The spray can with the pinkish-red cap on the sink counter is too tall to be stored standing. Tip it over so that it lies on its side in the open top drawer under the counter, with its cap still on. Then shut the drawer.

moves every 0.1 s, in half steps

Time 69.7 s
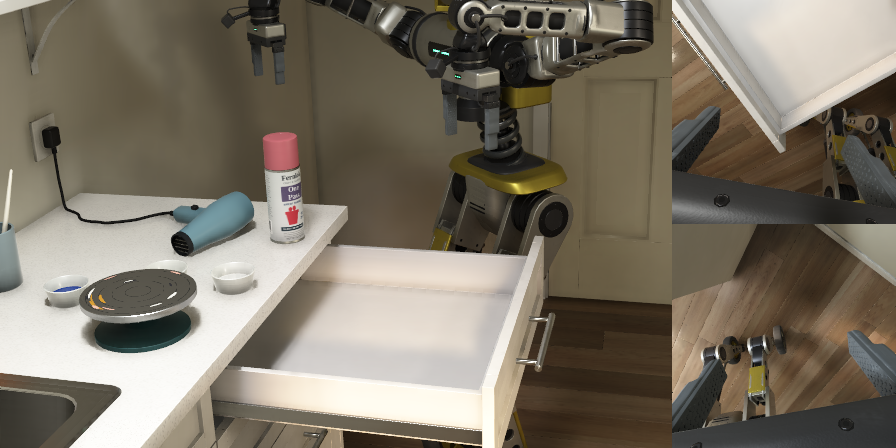C520 R458631844500600500453500588110e488588909 L556630690500600500453500588110e626586705

hold
L494502502499502504500
L485506505499504509500
L465512509497508518500
L444520514495512531500
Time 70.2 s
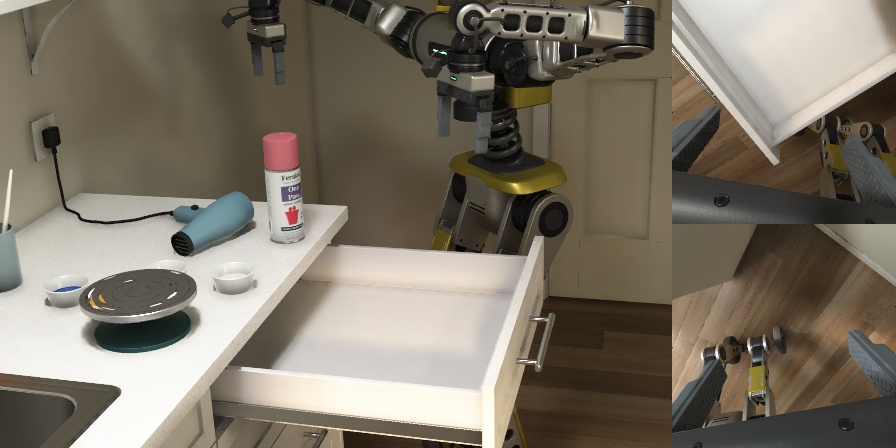C520 R458631844500600500453500588110e488588909 L550631692490599499457497590110e626588704

L428526519494516540500
L421528522492520547500
L415528523491520549500
L412528527493520551500
L413526529493520549500e477634487
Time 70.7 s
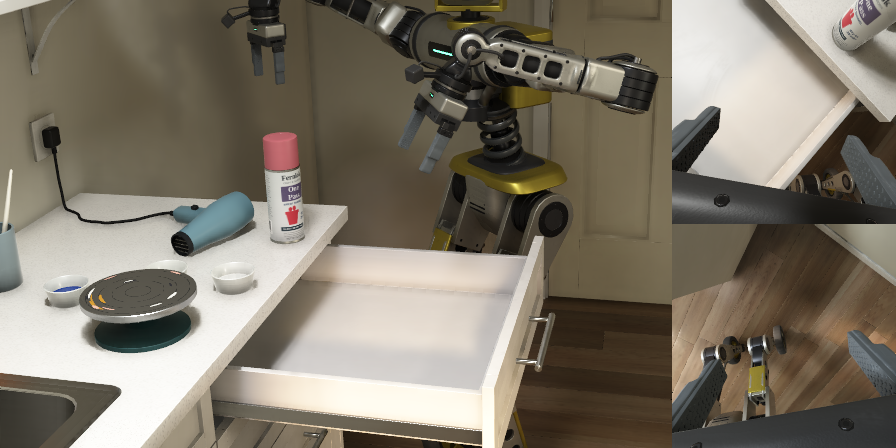C520 R458631844500600500453500588110e488588909 L528639698448586498477489597110e626611699

L414524526493520549500e481620500
L416524525491520549500e482600510
L416524527491520551500
L418524527493520549500
L421522528493520549500
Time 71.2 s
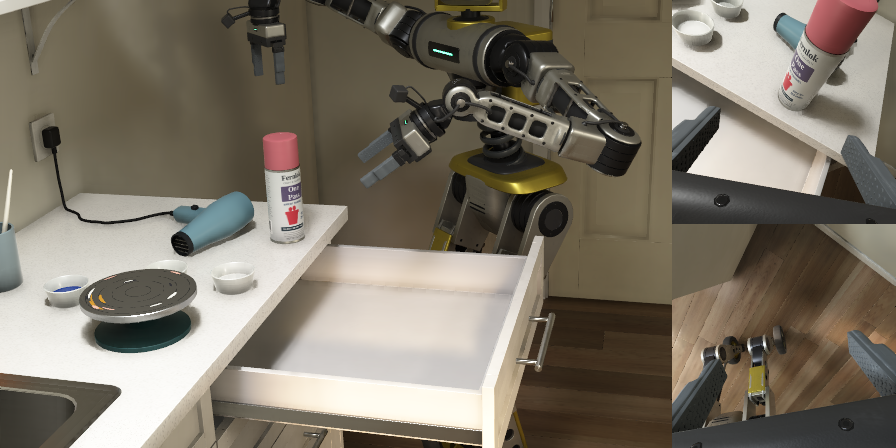C520 R458631844500600500453500588110e488588909 L506645705416554505501492600110e620639702

L425520527492520547500
L432522524493518542500
L449518517494512533500
L468512511497508522500
L483508506498504513500
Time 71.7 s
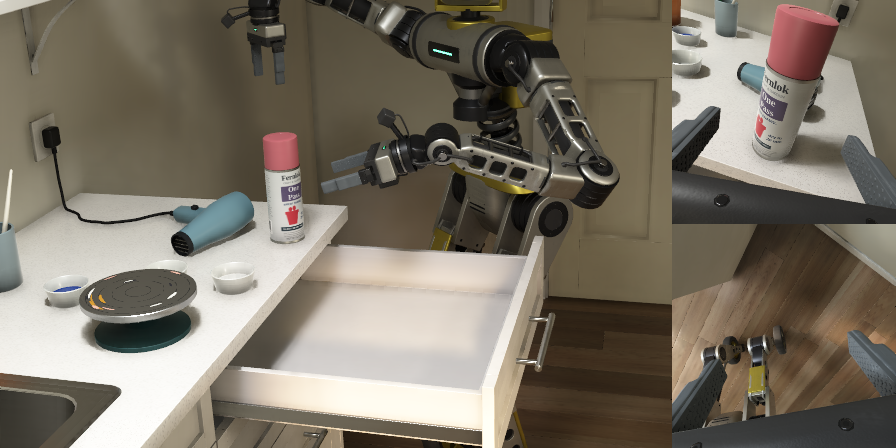C520 R458631844500600500453500588110e488588909 L491649710405527515515500599110e612656709

hold
hold
hold
L488504502
L470508505
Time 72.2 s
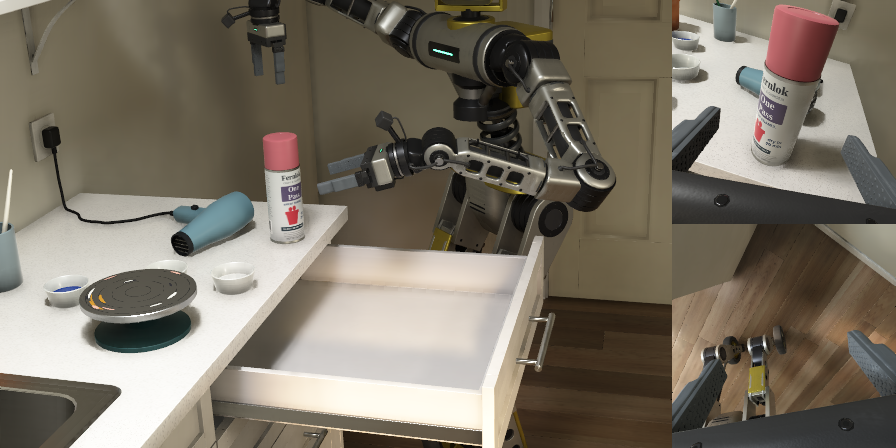C520 R458631844500600500453500588110e488588909 L489650711404525514515500599110e611658709

L446516507
L428520511
L422522513
L426520512
L442516510
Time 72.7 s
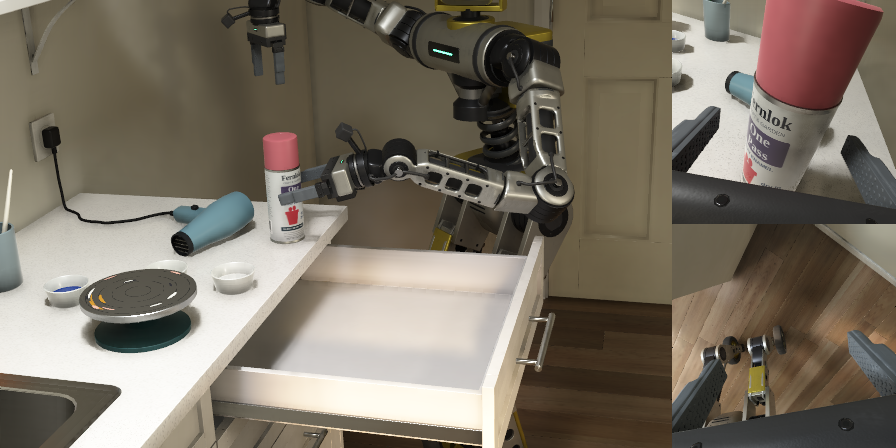C520 R458631844500600500453500588110e488588909 L470655714404526515515500599110e593664712

L462510506500500500460
L480506502500500500460
L490502501500500500460
L496502501500500500460
L500502500500500500460
L500502500500500500490
L500498500500500500490
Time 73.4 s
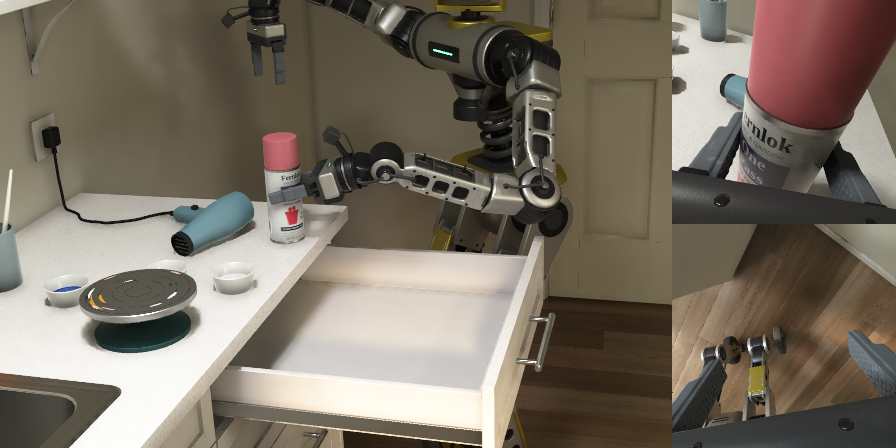C520 R458631844500600500453500588110e488588909 L466656714404526515515500599066e587665713

L504486499500500500490
L508470498
L509456495
L508456498
L506472498
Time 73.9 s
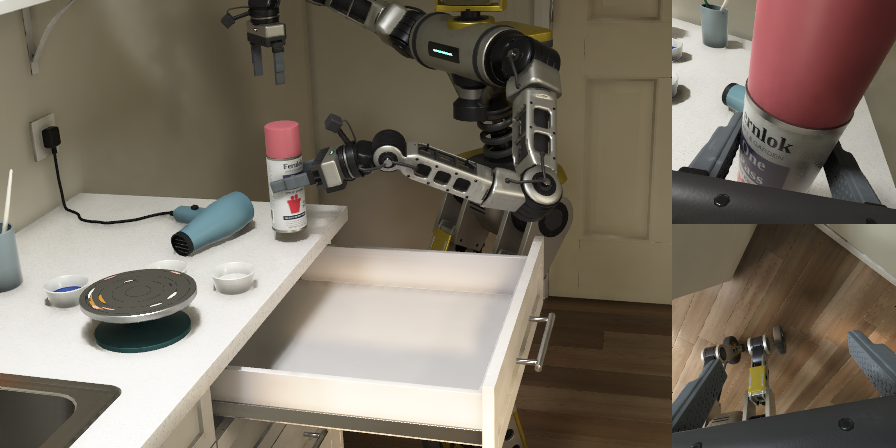C520 R458631844500600500453500588110e488588909 L468649714405526515515500599066e587662711

hold
hold
hold
L511500496498500494500
L527504493498500486500
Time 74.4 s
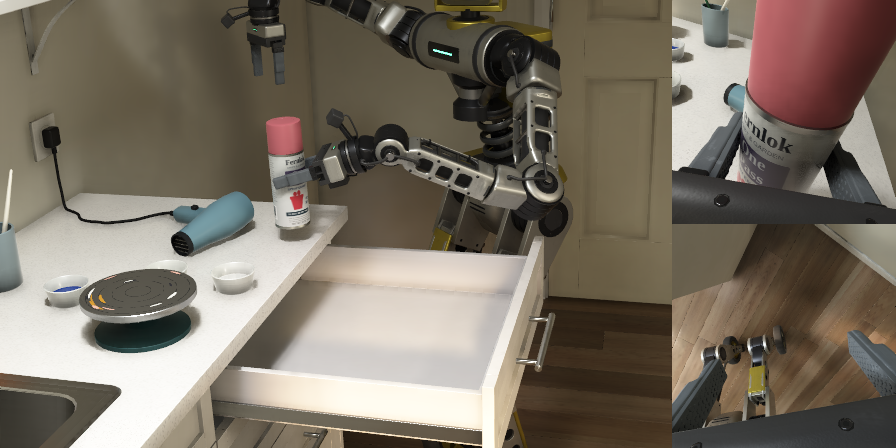C520 R458631844500600500453500588110e488588909 L470649713405529515515500599066e588661710

L552508485493502473500
L573514478491504461500
L590514473489504453500
L599516470488504449500
L603518468487504447500
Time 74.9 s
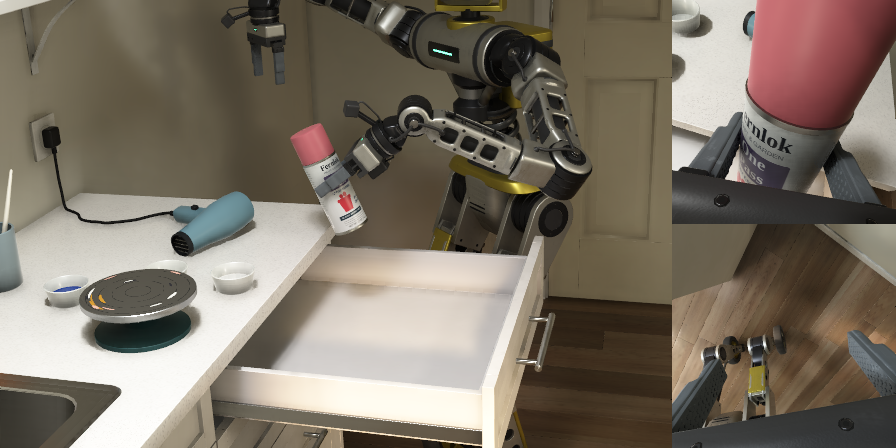C520 R458631844500600500453500588110e488588909 L492653707425564513519502598066e598649701

L603518468486504446500
L601524469488504445500
L600530472488504445500
L596540471486504446500
L588552473486504446500
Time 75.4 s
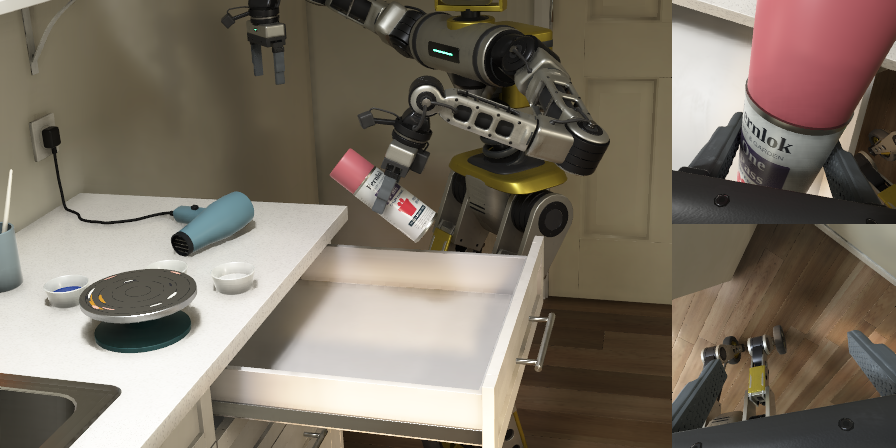C520 R458631844500600500453500588110e488588909 L518662699465594505524503597066e605636697

L577570477489504447500
L563586481489504447500
L544602488489504453500
L525608494489502459500
L514606498491502465500
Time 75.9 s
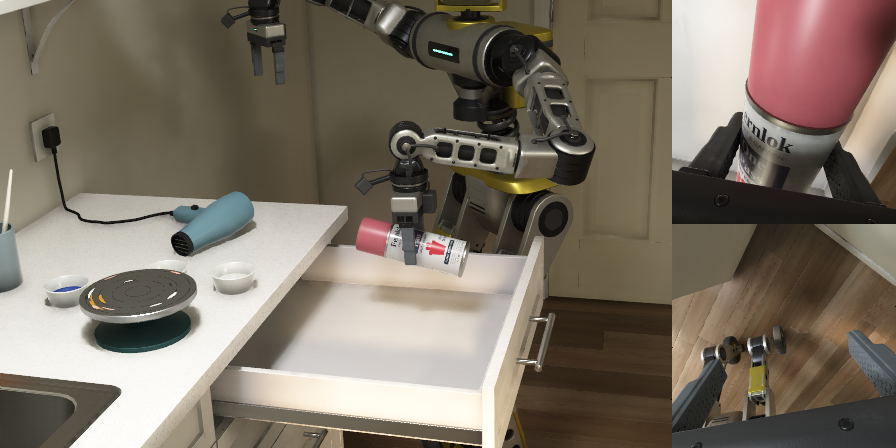C520 R458631844500600500453500588110e488588909 L531687696507600497527501596066e599641698

L508600499493502471500
L508588499494502475500
L506572500496502480500
L502554499
L500544500499500496500
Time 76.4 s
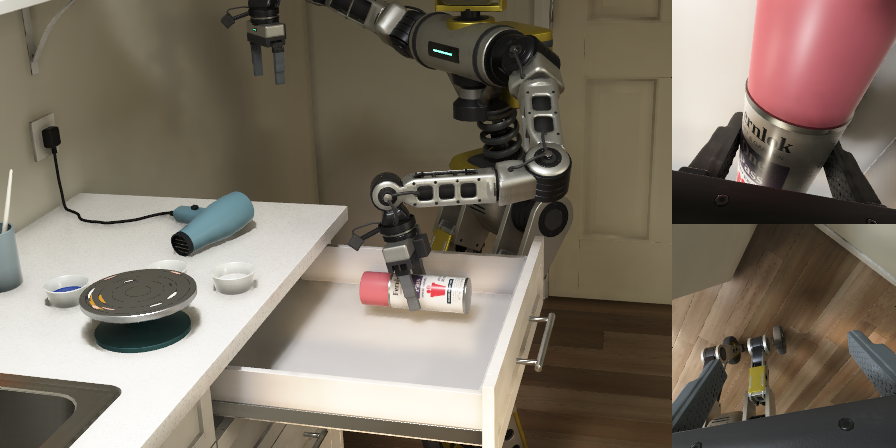C520 R458631844500600500453500588110e488588909 L532708695524597493529500596066e591650702

L500534500
L501526502
L501512502
hold
L501514502
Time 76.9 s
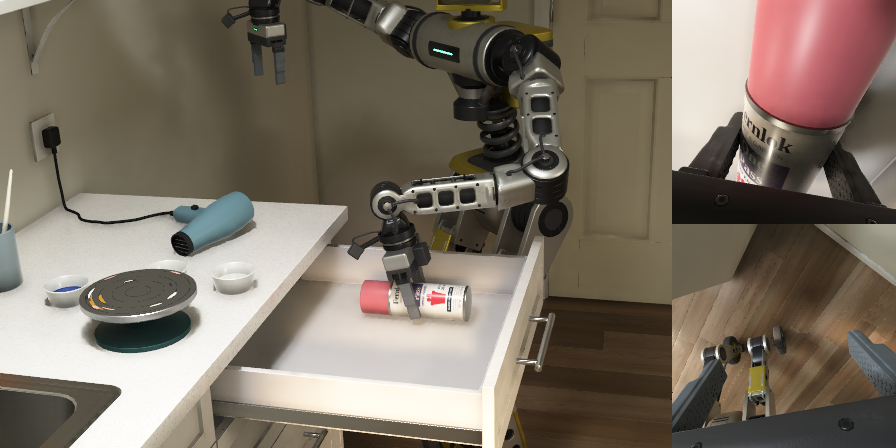C520 R458631844500600500453500588110e488588909 L532711695524597492529500596066e590651703

hold
L501514502500500500534
L501508502
L502498499
L502476499
L504464499501500502500
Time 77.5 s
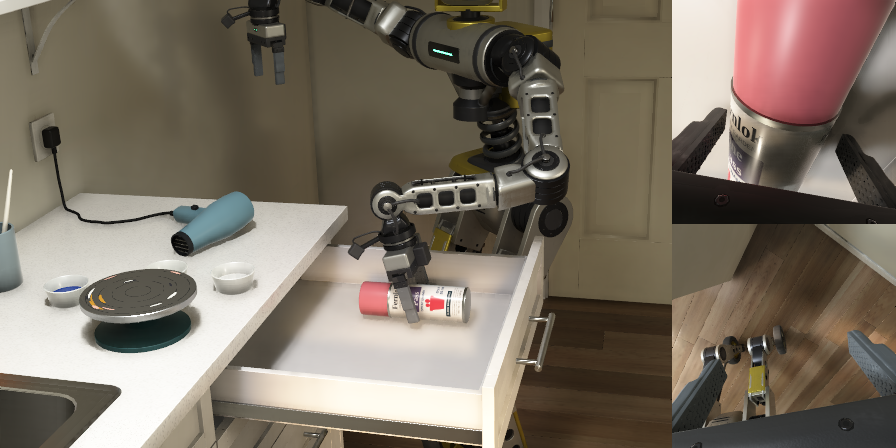C520 R458631844500600500453500588110e488588909 L532710695524597492529500596100e591651703

L508442498502500506500
L513420496502500508500
L525406492504500511500
L537408490507500515460
L561428486509500520460
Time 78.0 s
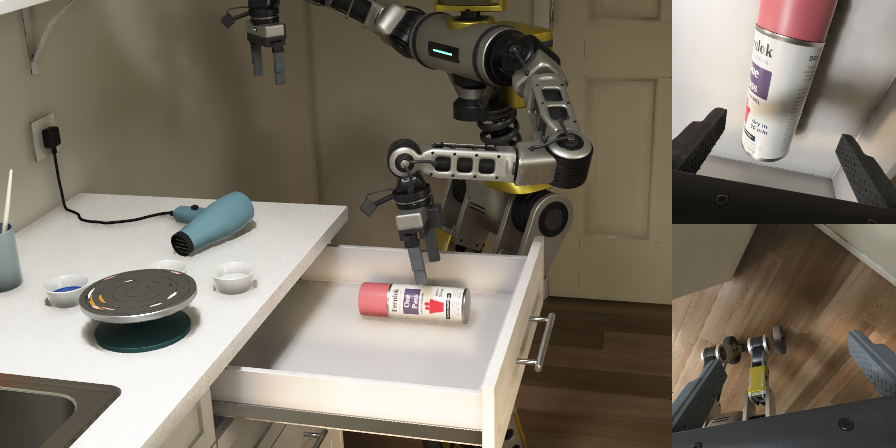C520 R458631844500600500453500588110e488588909 L537689694515599495529500596092e601641698

L579450485508500525460
L583468483508500525460
L575480486507502523460
L572488487509502522478e573330535
L584490485510500524500e560344556
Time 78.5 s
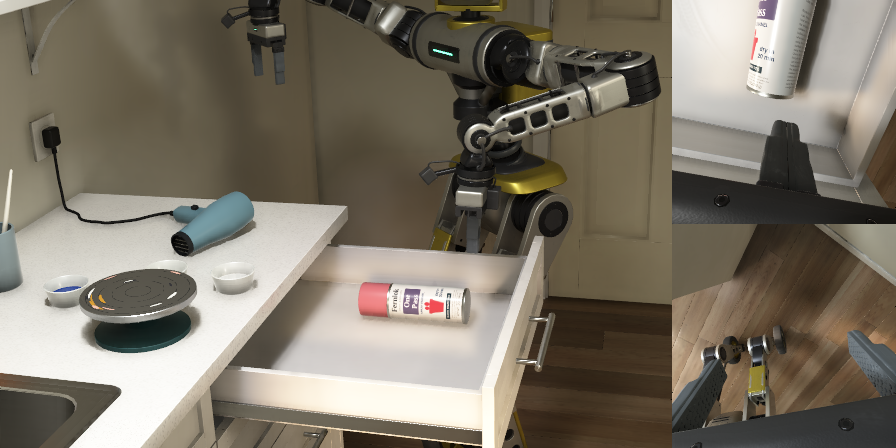C520 R458631844500600500453500588110e488588909 L558681690494600502530500595000e629604701

L598490479509498529500e562376573
L605490474510498530500
L603494475510498530500
L600506478509500533500
L587526484510502530500
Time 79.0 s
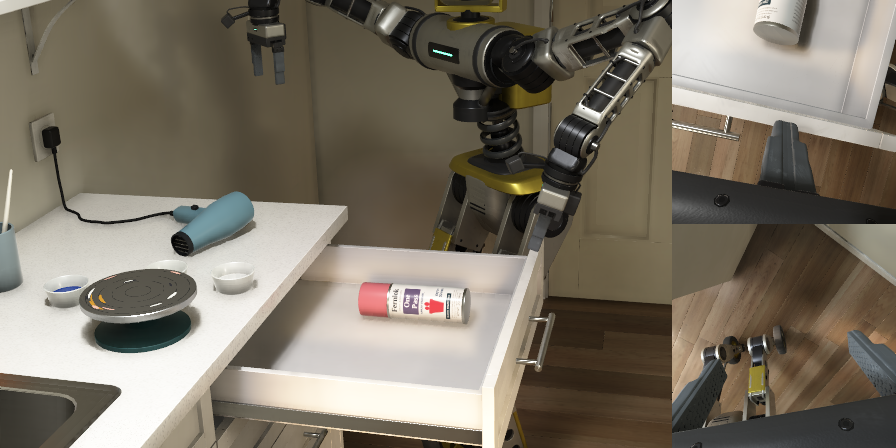C520 R458631844500600500453500588110e488588909 L585680684466593510528500596000e646586720

L549556495508502525500
L511576503506500517500
L495564504503500510500
L494538502501502504500
L498516501
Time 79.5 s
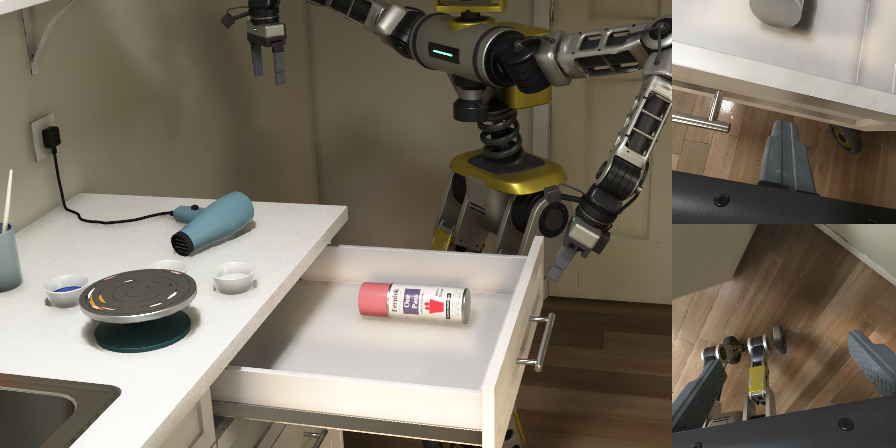C520 R458631844500600500453500588110e488588909 L590693684452587514529500596000e649598719

L500506500500500500500
L501502502
hold
hold
L498500501
L489500504
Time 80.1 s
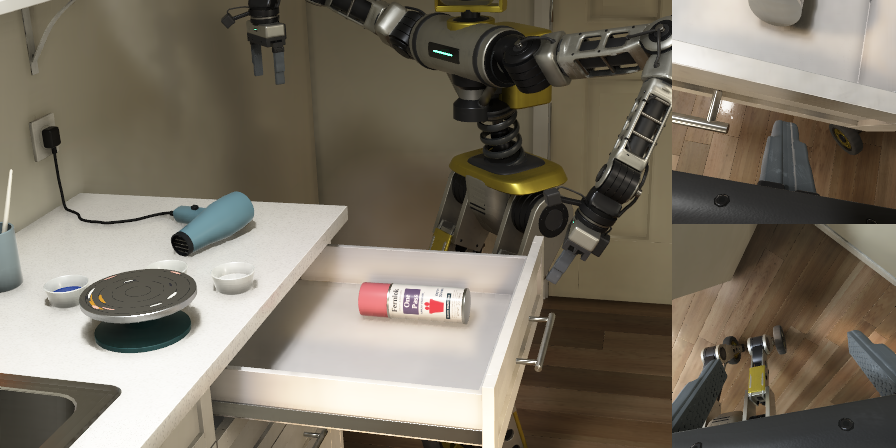C520 R458631844500600500453500588110e488588909 L590695684452587514529500596000e649598718

L475500508
L456500514501500502500
L440502517502500506500
L422506525503500510500
L399510531505500515500
